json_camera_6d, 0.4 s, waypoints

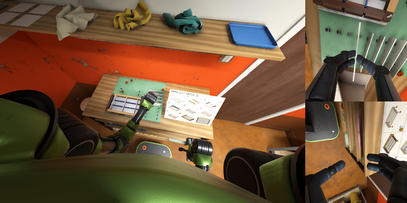R 247 317 717, 7 10 99, 17 -98 8, 45, tips 0 -32 130, 12 31 130, -12 30 130. L -9 20 932, 0 46 89, 7 -89 46, 0, tips 0 7 145, 12 -8 146, -12 -8 146. Base. Camera 1754, 0 -46 -89
{"right": {"position": [0.247, 0.317, 0.717], "rotation": [-0.983, -0.163, 0.086, 0.170, -0.982, 0.083], "gripper": 0.045, "thumb": [0.000, -0.032, 0.130], "index": [0.012, 0.031, 0.130], "middle": [-0.012, 0.030, 0.130]}, "left": {"position": [-0.009, 0.020, 0.932], "rotation": [-0.998, -0.058, 0.036, 0.068, -0.885, 0.461], "gripper": 0.000, "thumb": [0.000, 0.007, 0.145], "index": [0.012, -0.008, 0.146], "middle": [-0.012, -0.008, 0.146]}, "base": [0.000, 0.000, 0.000]}

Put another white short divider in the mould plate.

{"right": {"position": [0.246, 0.317, 0.717], "rotation": [-0.983, -0.165, 0.084, 0.172, -0.982, 0.082], "gripper": 0.044, "thumb": [0.000, -0.032, 0.129], "index": [0.012, 0.030, 0.130], "middle": [-0.012, 0.030, 0.130]}, "left": {"position": [-0.106, 0.013, 0.923], "rotation": [-0.755, 0.582, -0.301, -0.655, -0.647, 0.390], "gripper": 0.000, "thumb": [0.000, -0.003, 0.140], "index": [0.012, 0.001, 0.143], "middle": [-0.012, 0.000, 0.143]}, "base": [0.000, 0.000, 0.000]}
